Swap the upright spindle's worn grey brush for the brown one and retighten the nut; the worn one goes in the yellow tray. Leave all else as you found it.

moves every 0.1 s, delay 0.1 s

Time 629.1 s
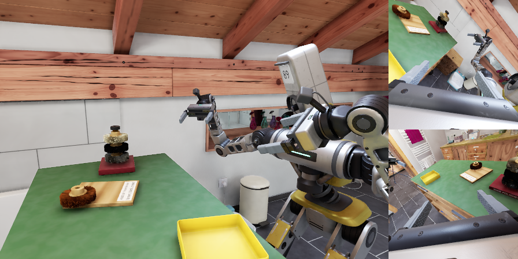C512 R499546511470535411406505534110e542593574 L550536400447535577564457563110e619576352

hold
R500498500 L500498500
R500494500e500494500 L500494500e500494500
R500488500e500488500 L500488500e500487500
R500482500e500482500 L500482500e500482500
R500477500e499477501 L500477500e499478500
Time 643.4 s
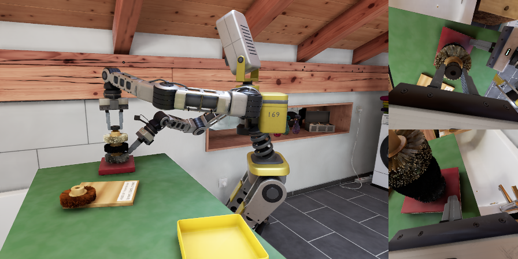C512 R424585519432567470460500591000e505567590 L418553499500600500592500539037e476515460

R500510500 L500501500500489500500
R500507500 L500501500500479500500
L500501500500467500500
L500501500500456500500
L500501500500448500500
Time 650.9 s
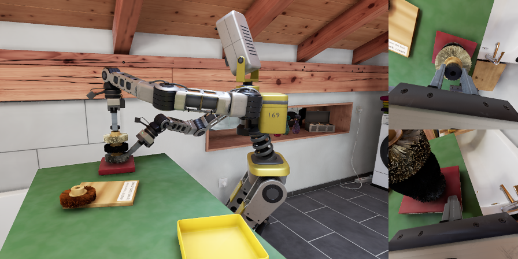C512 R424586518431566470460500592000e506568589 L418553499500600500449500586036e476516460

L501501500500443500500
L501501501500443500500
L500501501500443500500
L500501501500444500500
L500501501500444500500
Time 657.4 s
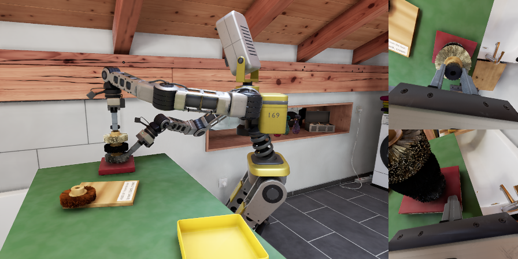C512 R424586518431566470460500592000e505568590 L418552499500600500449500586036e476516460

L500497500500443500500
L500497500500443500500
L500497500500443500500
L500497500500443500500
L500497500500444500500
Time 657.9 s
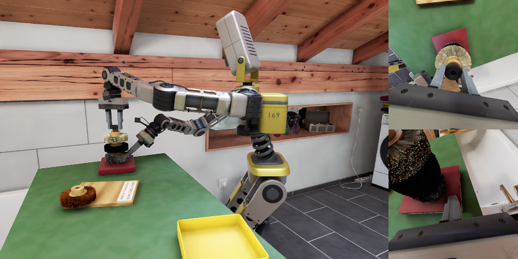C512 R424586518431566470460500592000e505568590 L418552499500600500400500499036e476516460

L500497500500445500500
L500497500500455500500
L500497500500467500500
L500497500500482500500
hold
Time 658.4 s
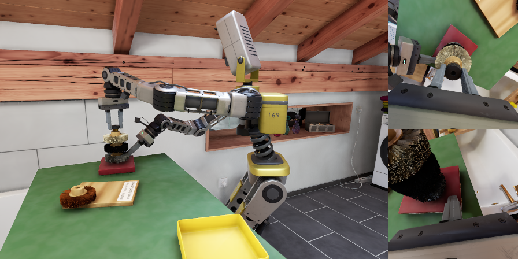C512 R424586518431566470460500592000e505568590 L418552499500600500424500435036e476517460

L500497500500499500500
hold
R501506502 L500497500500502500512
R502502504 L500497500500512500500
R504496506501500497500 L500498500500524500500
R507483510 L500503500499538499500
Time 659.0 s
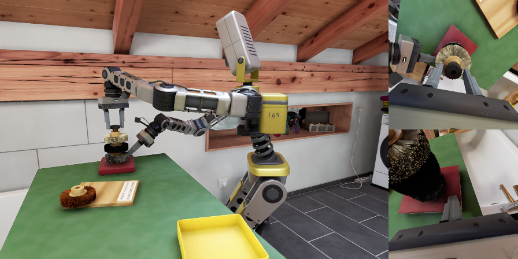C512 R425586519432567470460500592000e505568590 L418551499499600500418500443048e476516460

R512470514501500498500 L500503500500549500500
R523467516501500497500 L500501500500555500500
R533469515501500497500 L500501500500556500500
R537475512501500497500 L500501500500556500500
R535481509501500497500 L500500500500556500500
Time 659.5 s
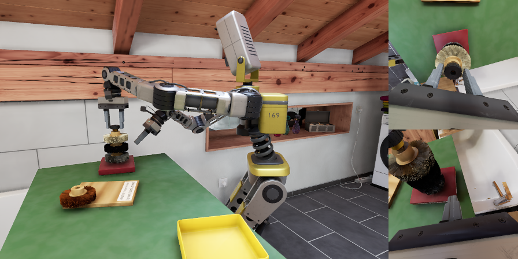C512 R436572526435570471460500592000e505565599 L418552499500600500405500531048e476516460

R526488505501500498500 L500500500500556500500
R516493503 L500501500500557500500
R508498502 L500501500500557501500
L500500500500556501500
L500500500500556500500
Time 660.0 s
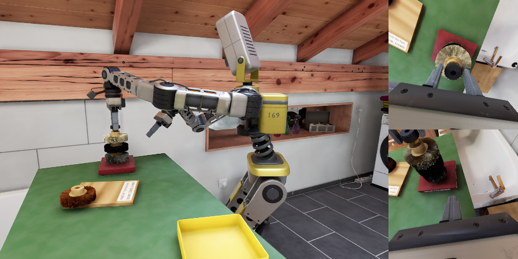C512 R446567529436571472460500592000e506565601 L418552499500600500468500595048e476515460

L500500500500556500500
L500501500500556500500
L500500500500556500500
L500500500500556500500
L500500500500556500500
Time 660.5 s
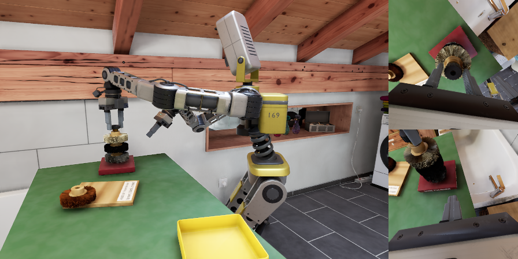C512 R446567529436572472460500592000e506565601 L418552499500600500564500576048e476515460

L500501500500556500500
L500500500500556500500
L500500500500557500500
L500500500500557500500
L500501500500556500500
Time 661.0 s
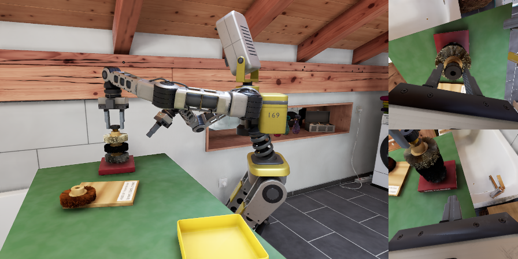C512 R446567529436572472460500592000e506565601 L418552499500600500599500484048e476514460

L500501500500556500500
L500500500500556500500
L500500500500554500500
L500500500500545500500
L500500500500531500480
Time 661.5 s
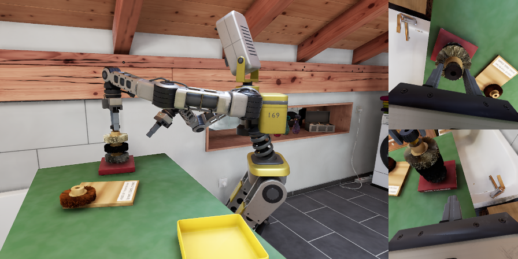C512 R446567529436572472460500592000e506565601 L418552499500600500530500405048e476514460

L499500500500506500500
L499500500500482500500
L500500500500462500500
R500500500 L500500500500450500500
L500500500500444500500
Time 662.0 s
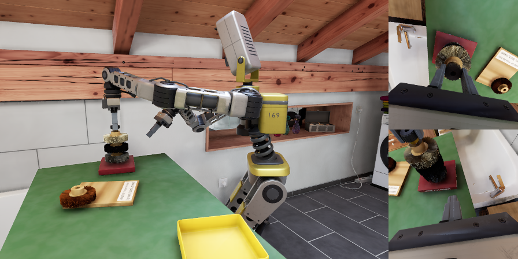C512 R446567529436572472460500592000e506565601 L418552499500600500548500412036e476514460

L500499500500444500500
L500499500500444500500
L500499500500444500500
L500499500500444500500
L500499500500444500500
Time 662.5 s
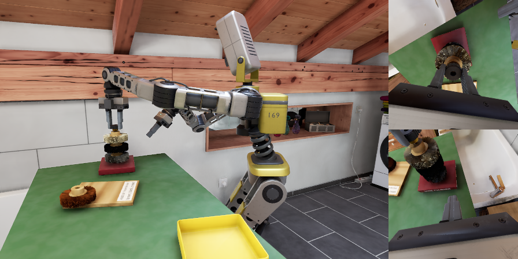C512 R446567529436572472460500592000e506565601 L418552499500600500599500486036e476514460

L500499500500443500500
L500499500500443500500
L500499500500444500500
L500499500500444500500
L500500500500444500500
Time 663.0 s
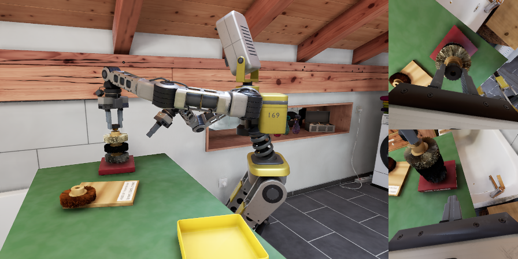C512 R446567529436572472460500592000e506565601 L418551499500600500555500584036e476514460

L500500500500444500500
L500500500500444500500
L500500500500444500500
L500500500500444500500e499504501
L500499500500444500500
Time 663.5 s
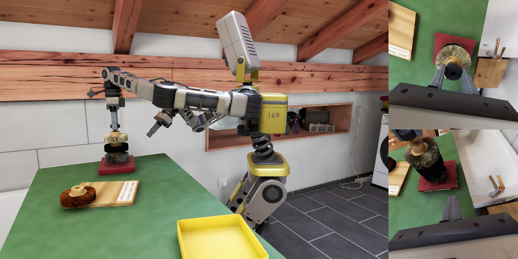C512 R446567529436572472460500592000e506565601 L418551499500600500457500590036e476515460

L500500500500444500500
L500500500500443500500
L500500500500443500500
L500500500500444500500
L500500500500444500500
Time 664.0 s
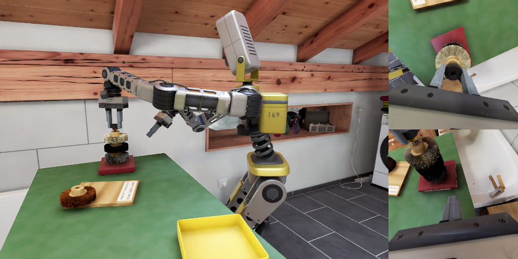C512 R446567529436572472460500592000e506565601 L418551499500600500400500509036e476516460

L500499500500446500500
L500499500500455500500
L500500500501467500500
L500500500501482500500
L500500500
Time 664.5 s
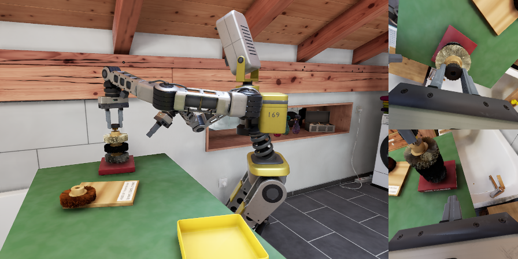C512 R446567529436572472460500592000e506565601 L418551499500600500424500435036e476516460

hold
hold
L500494500
L501488499
L506486496500503500500
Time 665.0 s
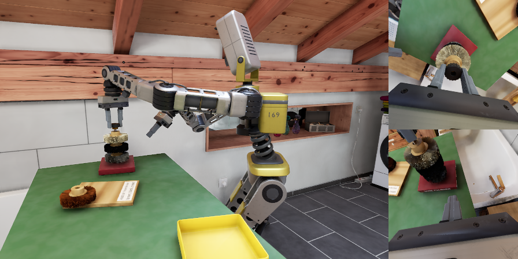C512 R446567529436572472460500592000e506565601 L418549499500600500425500434036e476515461

L512489491500507500500
L521498484500512500500e506498467
L529508478500516500500e511497454
L533516476500518499500e516497451
L533519476500519499500e516502457
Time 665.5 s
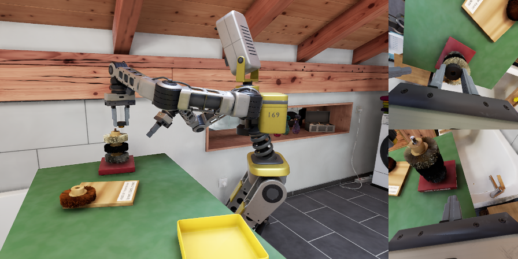C512 R446567529436572472460500592000e506565601 L428548492499600500414499450036e479514448

L531522478500519499500
L528524479500519499500
L525526481500519499500
L523527483500520500500
L520529486500519500500
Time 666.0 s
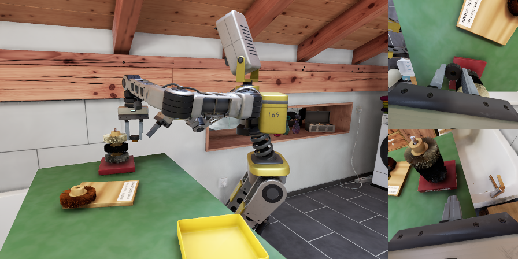C512 R446567529436572472460500592000e506565601 L443561481500600500401500483036e488518428

L517532487500519500500
L514535489500519499500
L512536492500519499500
L508538494500519500500
L505538496500517501500
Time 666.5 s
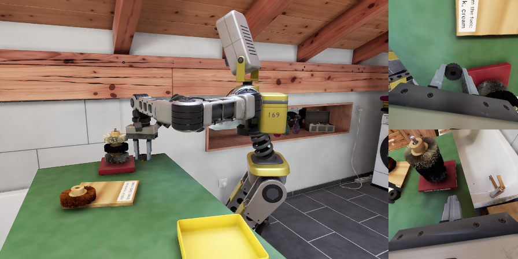C512 R446567529436572472460500592000e506565601 L452581475500600500402500522036e496527418

L503531498500513500500
L501522499500509500500
L500515500
L500511500
L500506500
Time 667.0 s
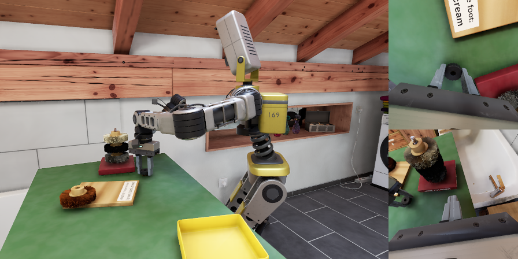C512 R446567529436572472460500592000e506565601 L453593475500600500407500536036e497531418

L500502500500500500500
hold
hold
L500501500500500500522
hold
L500499500
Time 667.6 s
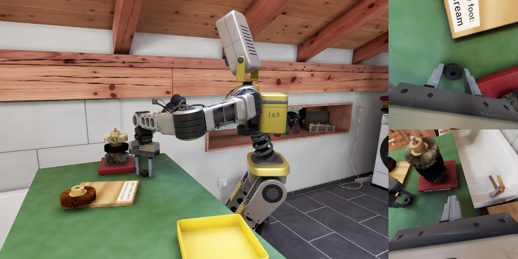C512 R446567529436572472460500592000e506565601 L453593475500600500407500536058e497532418

L500497500
L500494500500502502500
L499491500500506503500
L498485500500511506500
L497481501500514508500
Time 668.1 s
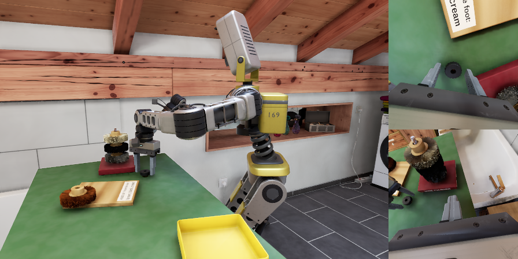C512 R446567529436572472460500592000e506565601 L452589475495600500410496544058e498530417

L496479503500515509500
L494480504499516509504
L492480506498516509500
L491481508498516509500
L490482509498516510500
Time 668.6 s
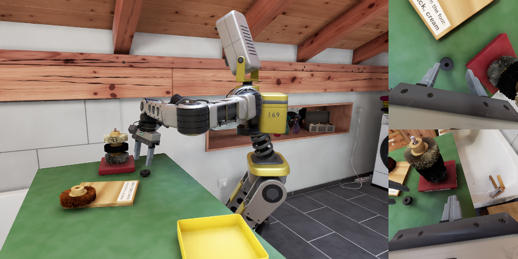C512 R446567529436572472460500592000e506565601 L449579477481598501426485565062e499527415

L489483510498515510500
L489483511497515509500
L488482511497515509500
L488482511496515510500
L488483511496515510500
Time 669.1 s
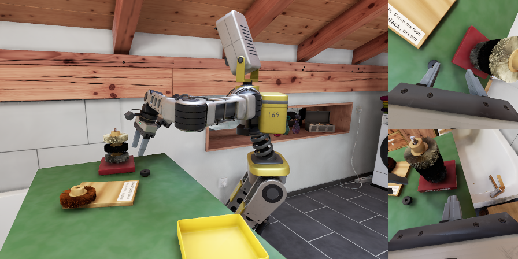C512 R446567529436572472460500592000e506565601 L443570482465593504451478584062e498525417

L488483511496515510500
L488483511496515510500
L488482511495515510500
L488482512494514511500
L488482512494514511500
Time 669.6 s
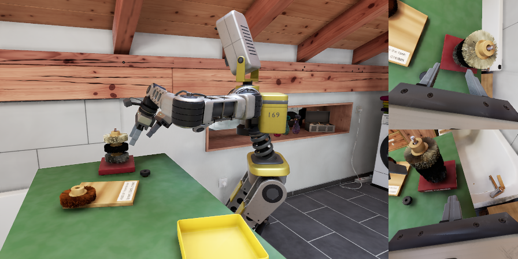C512 R446567529436572472460500592000e506565601 L436560488448585508483481597062e495522419

L488482512494514510500e497493503
L488482511494513510500e497490504
L488482511494513511500e497494504
L488482512493513511500e497496503
L489483511493512511500
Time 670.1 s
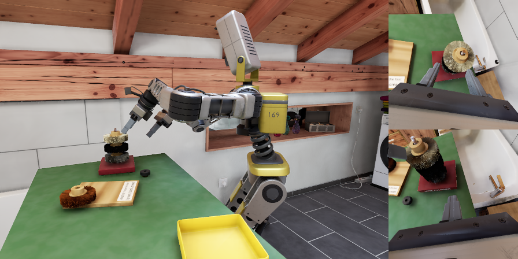C512 R446567529436572472460500592000e506565601 L430551494436576513508491599062e494519421

L491486509494509509500
L494490506496506506500
hold
hold
L500500500
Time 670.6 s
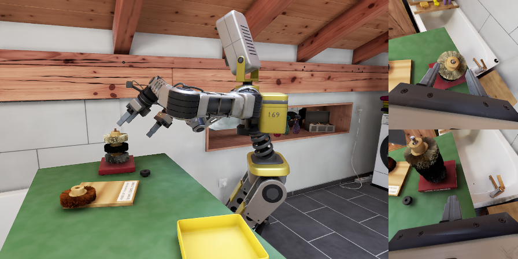C512 R446567529436572472460500592000e506565601 L427546497430570515521500598062e492518423

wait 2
L497503501
L492508502
L486515503
L481519504
L482518504
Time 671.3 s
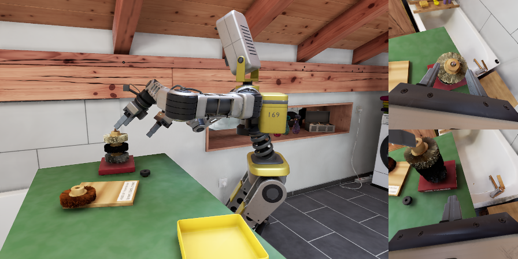C512 R446567529436572472460500592000e506565601 L421551498430570515521500598062e490520425

L485515503
L490510503
L494506502
L497502501
hold
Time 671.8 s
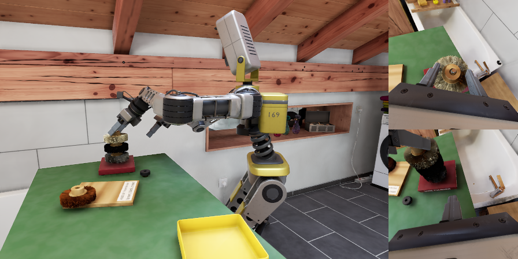C512 R446567529436572472460500592000e506565601 L416556500430570515521500598062e488523428

hold
L500500500500501500460
L500500500500501500460
L500500500500500500460
L500500500500500500490
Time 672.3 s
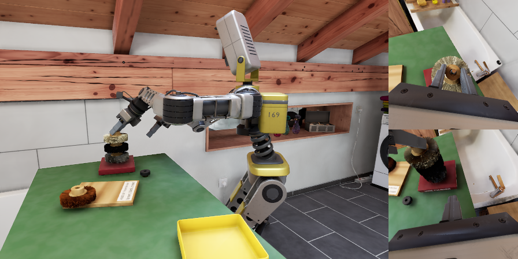C512 R446567529436572472460500592000e506565601 L416556500430570515521500598034e488523427

L500500500500500500490
L500500500500500500490
L500499500
L500494500
R500500499500500499540 L500486500
R497498496500500500540 L500473500
R493496491500499501540 L500463500e500481502
